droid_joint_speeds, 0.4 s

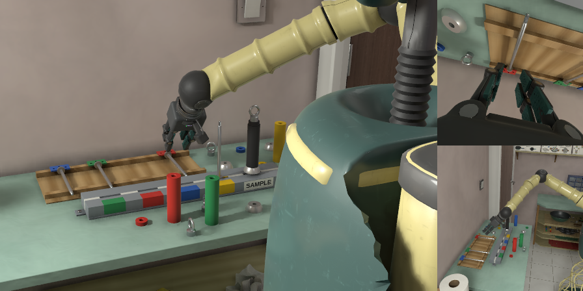R joints 116 18 51 96 67 50 -87, 910 -1 92, 64 0 -77, 4 100 3, 34. Torso joints 547. Base. Camera -543 506 709, 85 -37 -38, -39 -92 2

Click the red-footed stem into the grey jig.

[-0.05, -0.03, -0.04, -0.04, -0.02, -0.04, -0.07, 0.69, 0.000, 0.000, 0.000, 0.000]
